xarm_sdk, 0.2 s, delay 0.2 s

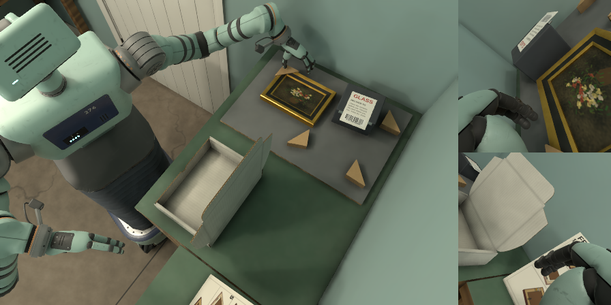R 443 -125 177, 24 24 -94, 66 67 34, 81, tips 13 -10 103, 18 89 104, 3 90 105. L 302 646 51, 12 6 -99, -88 -45 -14, 68, tips 12 1 104, 18 -80 106, 3 -80 105. Base. Camera 752 43 925, -37 24 -90, 63 77 -5
right.set_servo_cartesian([443.2, -125.3, 176.6, 160.0, 0.0, 135.1])
right.set_gripper_position(850)
right.move_thumb(12.7, -10.4, 103.3)
right.move_index(17.8, 89.0, 104.3)
right.move_middle(3.4, 89.7, 105.3)
left.set_servo_cartesian([302.5, 646.0, 50.8, -172.1, 0.0, -62.9])
left.set_gripper_position(719)
left.move_thumb(12.0, 0.9, 104.5)
left.move_index(17.9, -80.0, 105.7)
left.move_middle(3.0, -79.9, 105.4)
base.move(0.0, 0.0, 0.0)

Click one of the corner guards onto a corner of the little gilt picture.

right.set_servo_cartesian([443.4, -126.3, 176.3, 160.1, 0.1, 135.1])
right.move_thumb(12.6, -10.3, 103.3)
right.move_middle(3.4, 89.6, 105.3)
left.set_servo_cartesian([301.8, 645.0, 38.4, -172.1, 0.0, -62.9])
left.set_gripper_position(723)
left.move_thumb(12.7, 1.1, 104.6)
left.move_middle(3.1, -79.5, 105.4)
base.move(0.0, -0.1, 0.0)
